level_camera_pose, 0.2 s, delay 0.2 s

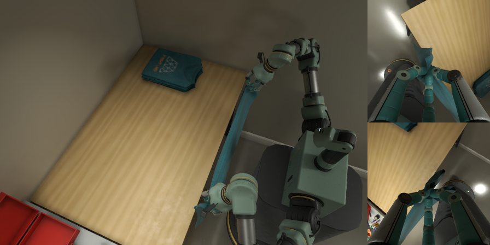R 291 941 809, -33 94 13, 87 35 -36, 2, tips 0 -6 147, 7 7 146, -11 6 146. L 70 941 266, -33 93 13, -87 -36 35, 2, tips 0 7 146, 7 -7 146, -9 -5 143. Base. Camera 1297, -2 84 54, 100 3 0
R573735452467594513587535464002t500500500i500500500m500500500 L518735317467593513413464535002t500500500i500500500m500500500 B500500500

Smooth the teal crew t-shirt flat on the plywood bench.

R571749453475596510589527463036t500529478i469479469m534481470 L515749318474596510411472536032t500471480i467522469m527515476
